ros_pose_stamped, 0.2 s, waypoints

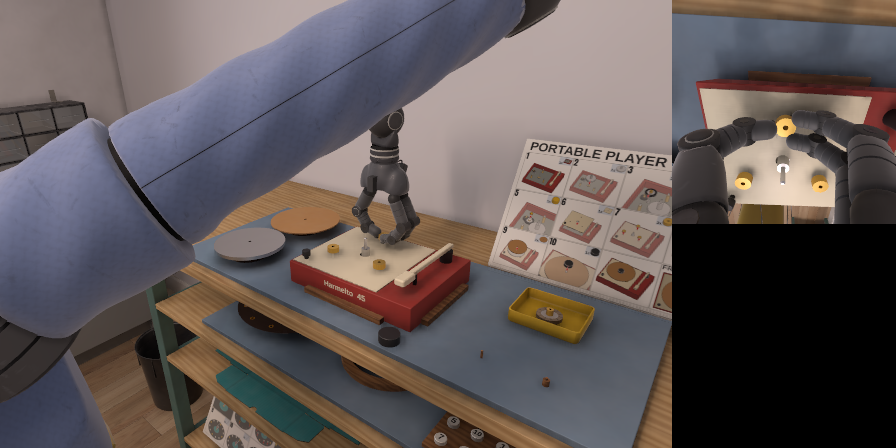R 801 -121 78, -1 0 -100, -2 -100 0, 13, tips 0 -20 158, 15 18 160, -15 14 160. Base. Camera 29 -657 506, 69 61 -39, 65 -76 -3
pose: {position: {x: 0.8006, y: -0.1211, z: 0.0776}, orientation: {x: -1.000, y: 0.008, z: 0.003, w: 0.002}}
gripper: {position: 0.0132}
thumb: {thumb_x: 0.0000, thumb_y: -0.0196, thumb_z: 0.1581}
index: {index_x: 0.0152, index_y: 0.0182, index_z: 0.1602}
middle: {middle_x: -0.0152, middle_y: 0.0139, middle_z: 0.1596}
base: {forward: 0.0000, left: 0.0000, turn_left: 0.000}

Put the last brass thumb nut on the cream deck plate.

pose: {position: {x: 0.8014, y: -0.1216, z: 0.0754}, orientation: {x: -1.000, y: 0.008, z: 0.004, w: 0.002}}
gripper: {position: 0.0000}
thumb: {thumb_x: 0.0000, thumb_y: -0.0164, thumb_z: 0.1566}
index: {index_x: 0.0152, index_y: 0.0113, index_z: 0.1563}
middle: {middle_x: -0.0152, middle_y: 0.0113, middle_z: 0.1585}
base: {forward: 0.0001, left: 0.0006, turn_left: 0.000}
